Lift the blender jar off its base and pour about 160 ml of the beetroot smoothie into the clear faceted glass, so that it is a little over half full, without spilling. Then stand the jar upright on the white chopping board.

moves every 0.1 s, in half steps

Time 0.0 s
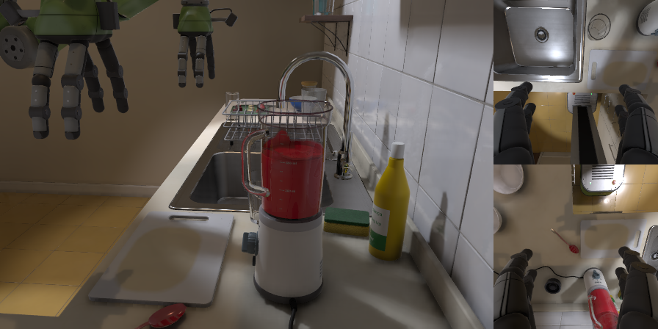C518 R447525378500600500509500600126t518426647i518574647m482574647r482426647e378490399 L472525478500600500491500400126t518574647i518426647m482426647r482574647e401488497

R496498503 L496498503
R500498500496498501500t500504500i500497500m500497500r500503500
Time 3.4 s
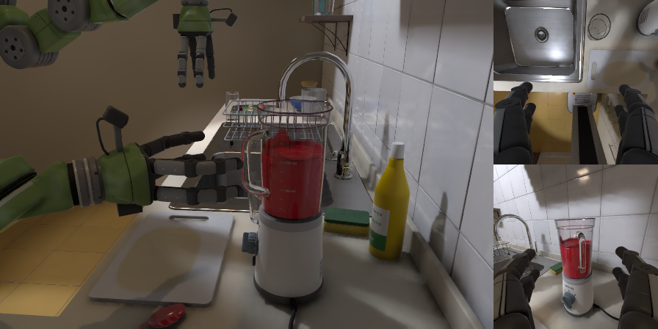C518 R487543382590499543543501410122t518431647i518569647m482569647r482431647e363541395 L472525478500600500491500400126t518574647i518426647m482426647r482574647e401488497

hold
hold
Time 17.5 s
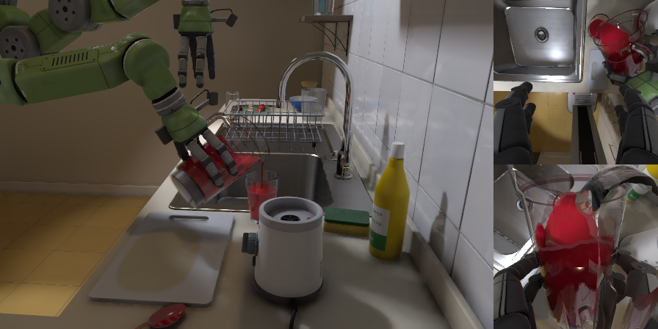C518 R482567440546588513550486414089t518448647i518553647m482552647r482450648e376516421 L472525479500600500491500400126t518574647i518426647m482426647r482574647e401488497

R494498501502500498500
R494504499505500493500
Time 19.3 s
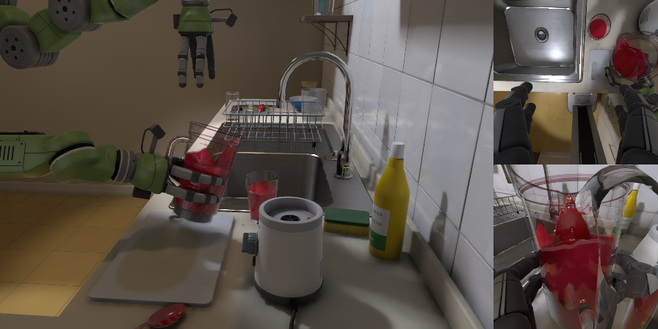C518 R477572437586532541544496410089t518448647i518553647m482552647r482450647e347542414 L472525479500600500491500400126t518574647i518426647m482426647r482574647e401488497

R465508481520500471500
R469512482520500471500
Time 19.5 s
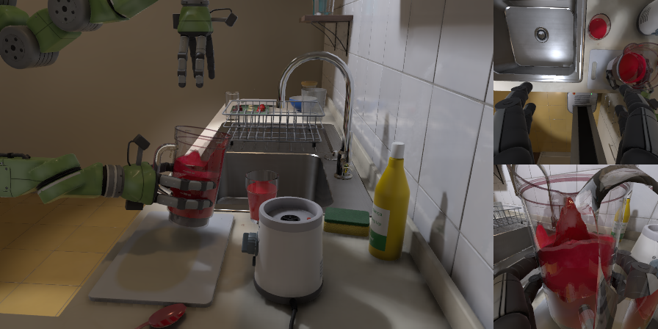C518 R474573435588519542544498410089t518448647i518553647m482552647r482450647e343547413 L472525479500600500491500400126t518574647i518426647m482426647r482574647e401488497

R473512484518500473500
R478510487515500478500
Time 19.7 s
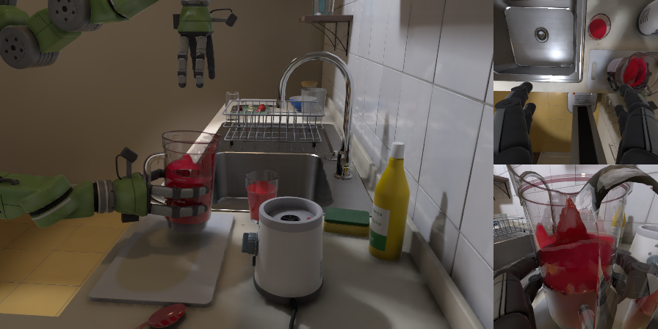C518 R471575433590508543543500410089t518448647i518553647m482552647r482450647e340552413 L472525479500600500491500400126t518574647i518426647m482426647r482574647e401488497

R483506493510500484500
R488502498506500489500
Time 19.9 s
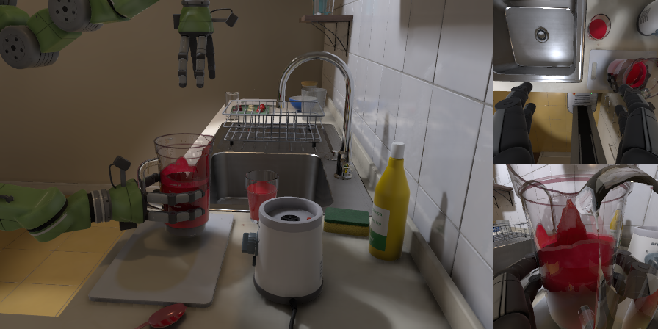C518 R470576432590502543543500410089t518448647i518553647m482552647r482450647e338555413 L472525478500600500491500400126t518574647i518426647m482426647r482574647e401488497

hold
R496496501
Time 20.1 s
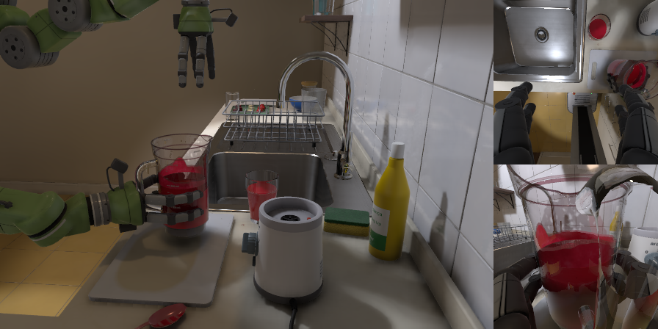C518 R469576432590500543543500410089t518448647i518553647m482552647r482450647e338556413 L472525479500600500491500400126t518574647i518426647m482426647r482574647e401488497

R498494500
hold
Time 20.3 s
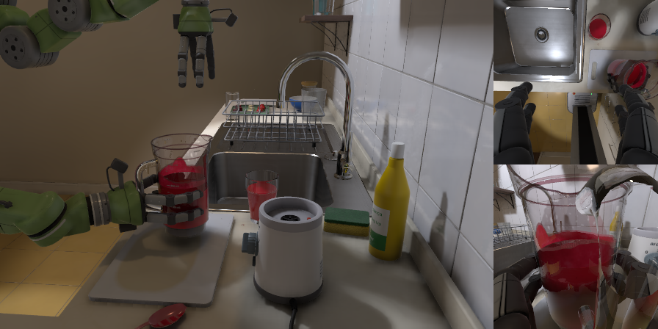C518 R469576432590500543543500410089t518448647i518553647m482552647r482450647e338556413 L472525479500600500491500400126t518574647i518426647m482426647r482574647e401488497

R498496500
R498504500
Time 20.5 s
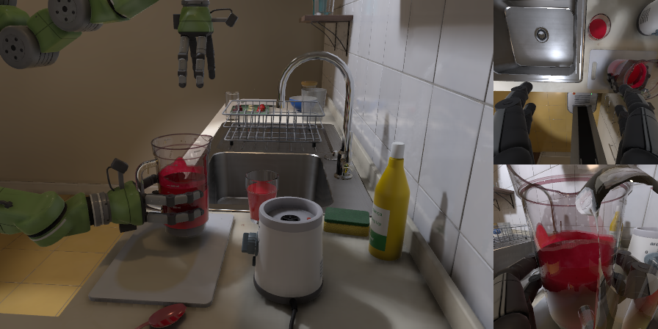C518 R470576432590500543543500410089t518448647i518553647m482552647r482450647e338556413 L472525479500600500491500400126t518574647i518426647m482426647r482574647e401488497

R496512503
R496518503
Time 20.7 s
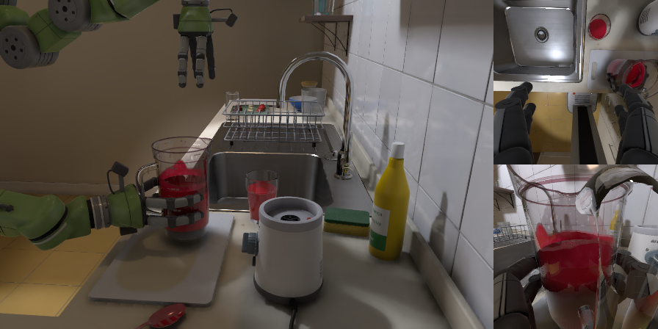C518 R470578432590500543543500410089t518448647i518553647m482552647r482450647e339556413 L472525479500600500491500400126t518574647i518426647m482426647r482574647e401488497

R496522501
R498518500
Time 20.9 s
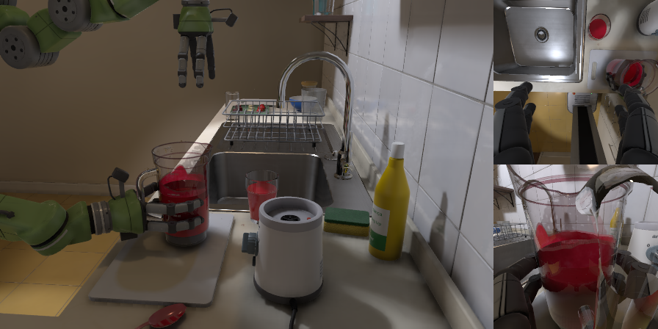C518 R469581432590500543543500410089t518448647i518553647m482552647r482450647e339557413 L472525479500600500491500400126t518574647i518426647m482426647r482574647e401488497

R498510500
R498502502
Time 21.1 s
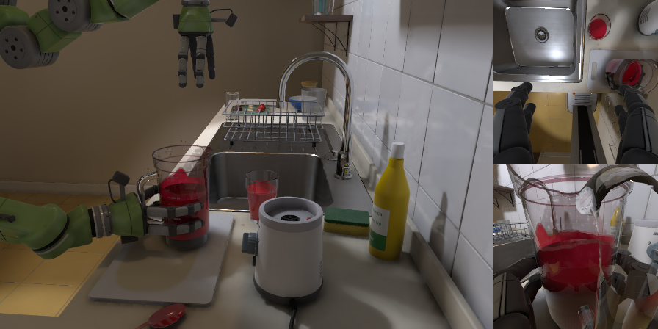C518 R470582432590500543543500410089t518448647i518553647m482552647r482450647e340557413 L472525479500600500491500400126t518574647i518426647m482426647r482574647e401488497

hold
hold
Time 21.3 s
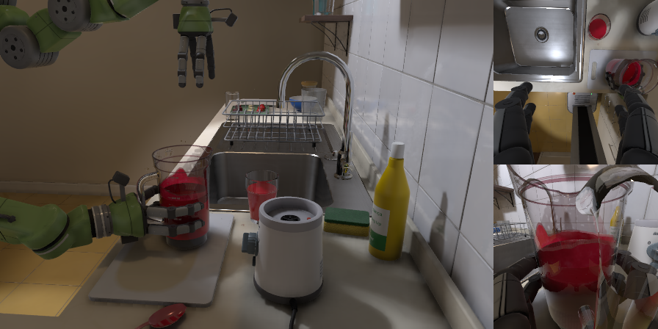C518 R470582432590500543543500410089t518448647i518553647m482552647r482450647e340557413 L472525478500600500491500400126t518574647i518426647m482426647r482574647e401488497

hold
R496500501t500521498i500467496m500468496r500530496
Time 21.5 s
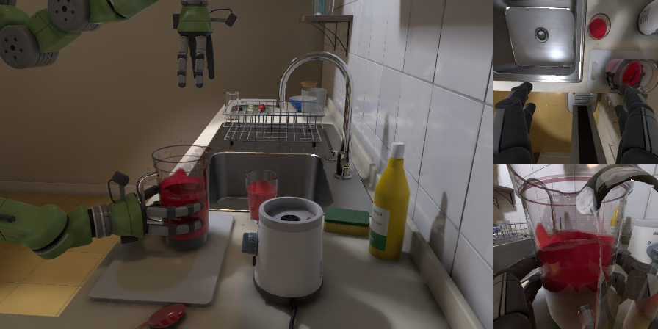C518 R469582432590500543543500410089t518448647i518553647m482552647r482450647e340557413 L472525478500600500491500400126t518574647i518426647m482426647r482574647e401488497

Rt500507500i500489500m500489500r500510500
R498500502t500499500i500501500m500501500r500499500
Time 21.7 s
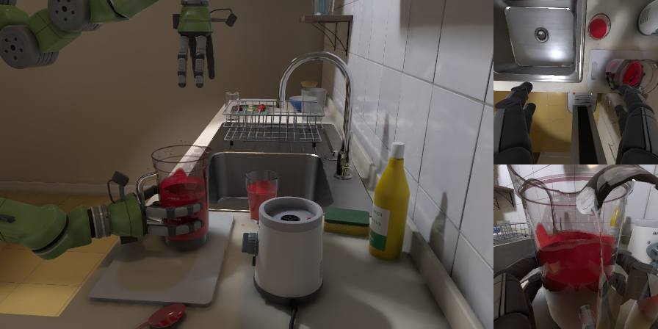C518 R469582432590500543543500410091t518447647i518554647m482553647r482450647e340557413 L472525479500600500491500400126t518574647i518426647m482426647r482574647e401488497

Rt500499500r500499500
Rt500498500i500501500m500501500r500499500
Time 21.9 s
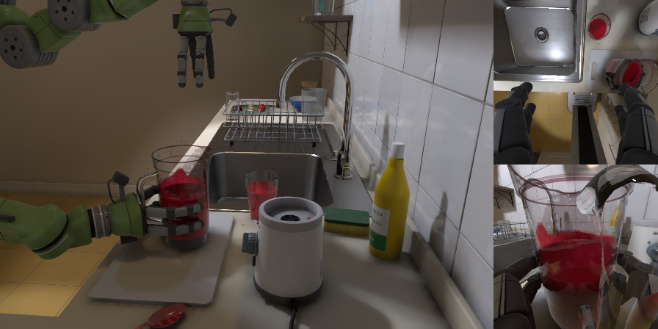C518 R469582432590500543543500410094t518446647i518556647m482555647r482448647e340557413 L472525479500600500491500400126t518574647i518426647m482426647r482574647e401488497

Rt500498500i500501500m500501500r500498500
Rt500496500i500503500m500503500r500496500
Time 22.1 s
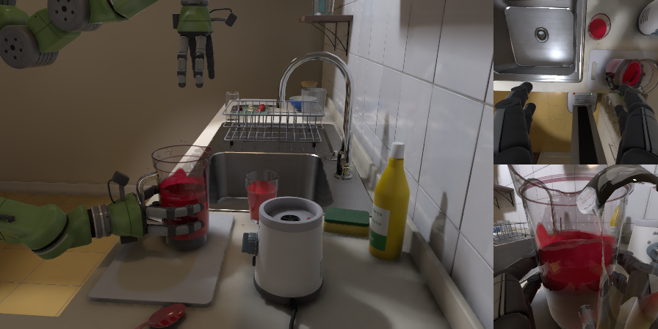C518 R469582432590500543543500410096t518445647i518557647m482556647r482447647e340557413 L472525479500600500491500400126t518574647i518426647m482426647r482574647e401488497

Ri500503501m500503501
hold
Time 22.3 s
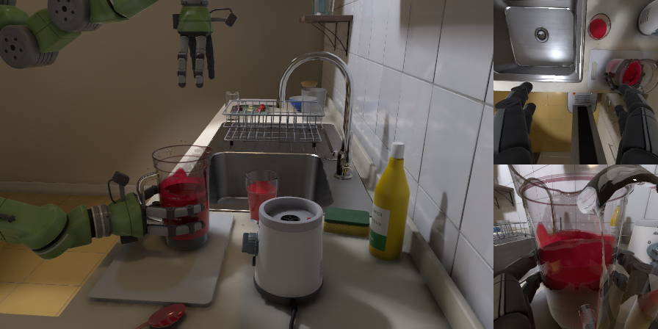C518 R469582432590500543543500410101t518442647i518559647m482558648r482445647e340557413 L472525479500600500491500400126t518574647i518426647m482426647r482574647e401488497

Rm500499500
R496498501t500496500i500503500m500500499r500497500
